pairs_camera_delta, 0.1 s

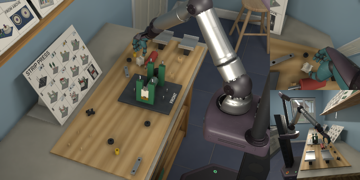R 28 -204 1968, 1 75 66, -64 -50 58, 41, tips 15 19 125, 21 75 125, 4 75 126, -13 75 122, -27 77 110. Base. Camera 1237, 0 -75 -66

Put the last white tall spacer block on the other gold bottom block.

position x=-1 y=+11 z=+9 rotation rx=+0.0 ry=-0.2 rz=+0.3 grip=+1 thumb thumb_x=+0 thumb_y=-1 thumb_z=+0 little little_x=+0 little_y=+0 little_z=+0
